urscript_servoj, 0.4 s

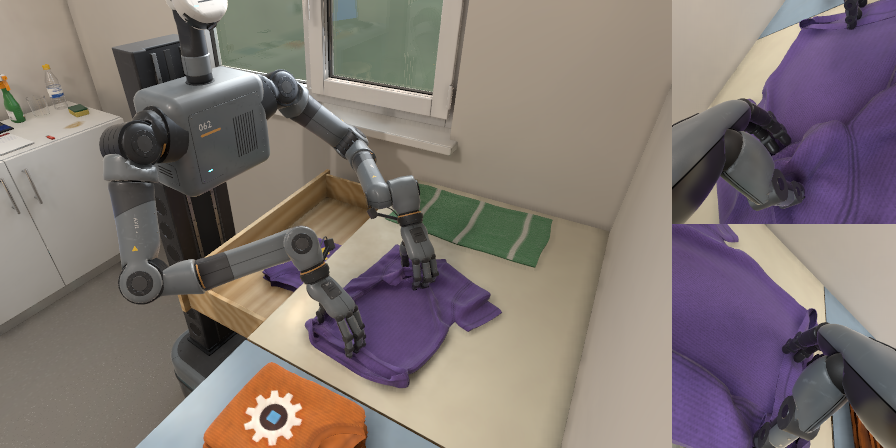R joints 19 28 -45 109 -1 -84 56, 542 -112 151, 0 -10 -100, 100 -8 1, 96, tips 18 -8 122, 29 106 123, 6 107 124, -18 107 121. L joints 24 44 -39 106 39 -58 16, 584 146 150, 0 0 -100, -85 53 0, 48, tips 16 -15 124, 26 -79 125, 6 -79 124, -15 -73 121. Torso joints 603. Base. Camera 957 -645 911, -51 65 -57, 80 61 -2
servoj([0.3243, 0.4871, -0.7791, 1.9071, -0.0210, -1.4689, 0.9772]) # right
rq_move(0) # right
set_thumb([0.018, -0.008, 0.122]) # right
set_index([0.029, 0.106, 0.123]) # right
set_middle([0.006, 0.107, 0.124]) # right
set_ring([-0.018, 0.107, 0.121]) # right
servoj([0.4132, 0.7653, -0.6734, 1.8459, 0.6867, -1.0154, 0.2747]) # left
rq_move(128) # left
set_thumb([0.016, -0.015, 0.124]) # left
set_index([0.026, -0.079, 0.125]) # left
set_middle([0.006, -0.079, 0.124]) # left
set_ring([-0.015, -0.073, 0.121]) # left
set_torso([0.603])
set_base([0.000, 0.000, 0.0000])

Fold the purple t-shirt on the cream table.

servoj([0.3108, 0.4776, -0.8122, 1.9236, -0.0503, -1.4672, 0.9822]) # right
set_thumb([0.020, -0.008, 0.122]) # right
servoj([0.3401, 0.8051, -0.6467, 1.9123, 0.6614, -1.0125, 0.3095]) # left
rq_move(134) # left
set_thumb([0.017, -0.015, 0.124]) # left
set_index([0.026, -0.077, 0.125]) # left
set_middle([0.006, -0.077, 0.124]) # left
set_ring([-0.015, -0.072, 0.121]) # left
set_base([0.000, 0.000, 0.0002])
